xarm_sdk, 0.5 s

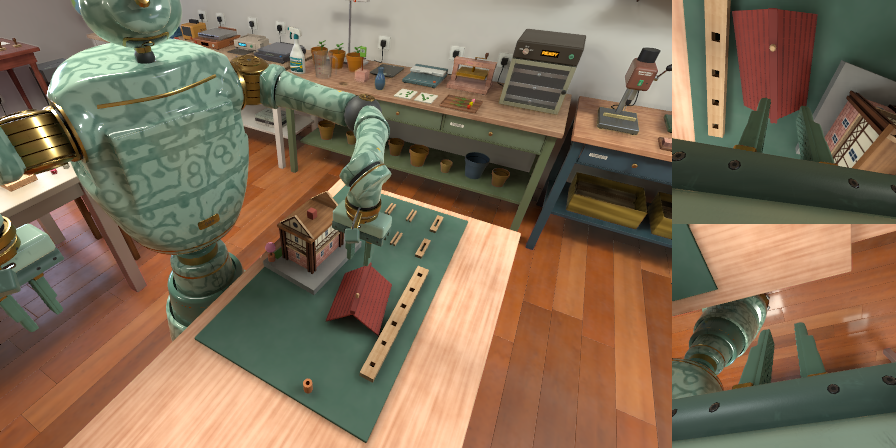R 374 -360 277, -1 0 -100, 24 -97 0, 24. L 534 148 144, -1 0 -100, -97 -26 1, 30. Base. Camera 894 -297 710, -53 55 -64, 72 70 1
right.set_servo_cartesian([374.1, -360.2, 276.9, -179.8, 0.5, 14.1])
right.set_gripper_position(185)
left.set_servo_cartesian([534.4, 147.7, 144.1, 179.3, 0.4, -74.9])
left.set_gripper_position(229)
base.move(0.0, 0.0, 0.0)

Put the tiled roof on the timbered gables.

right.set_servo_cartesian([373.8, -360.0, 276.8, -179.8, 0.5, 14.1])
left.set_servo_cartesian([555.8, 137.6, 110.8, 179.8, 0.1, -63.5])
